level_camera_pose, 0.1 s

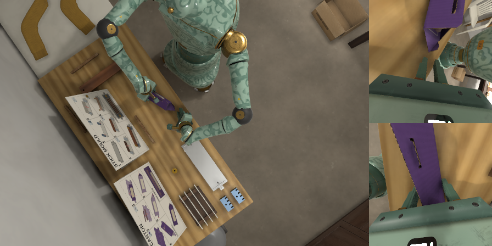R -177 1505 240, 9 99 -7, -55 -1 -84, 55. L -12 1493 142, -22 72 66, 40 -56 73, 17. Base. Camera 1528, 1 100 5, 100 -1 0
R456876310509599493445499416055 L497873285478572566540444573017 B500500500

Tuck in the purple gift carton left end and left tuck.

R456876310509599493445499416040 L495875287471572563530444577017
